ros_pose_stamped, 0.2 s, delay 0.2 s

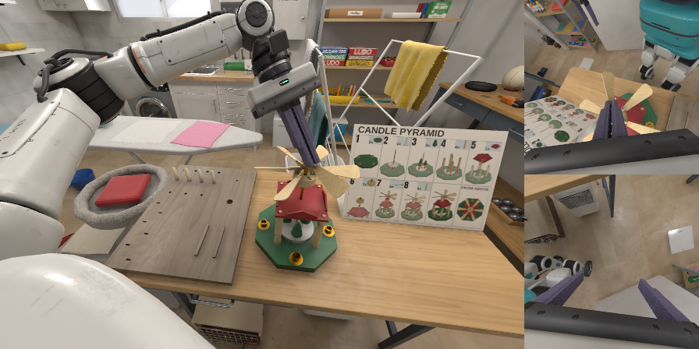R 222 -458 133, 0 0 -100, 1 -100 0, 128. L 469 128 290, -10 -56 -82, -79 54 -28, 3. Base. Head 31 39. Camera 143 45 511, 66 40 -63, 52 -85 0
right_pose: {position: {x: 0.2219, y: -0.4583, z: 0.1326}, orientation: {x: -1.000, y: -0.005, z: -0.001, w: 0.002}}
right_gripper: {position: 0.1280}
left_pose: {position: {x: 0.4691, y: 0.1279, z: 0.2904}, orientation: {x: 0.411, y: -0.861, z: 0.245, w: 0.174}}
left_gripper: {position: 0.0031}
base: {forward: 0.0000, left: 0.0000, turn_left: 0.000}
head: {pan: 0.547, tilt: 0.680}

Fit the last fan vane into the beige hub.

left_pose: {position: {x: 0.4694, y: 0.1285, z: 0.2859}, orientation: {x: 0.420, y: -0.857, z: 0.240, w: 0.178}}
left_gripper: {position: 0.0001}
head: {pan: 0.545, tilt: 0.680}
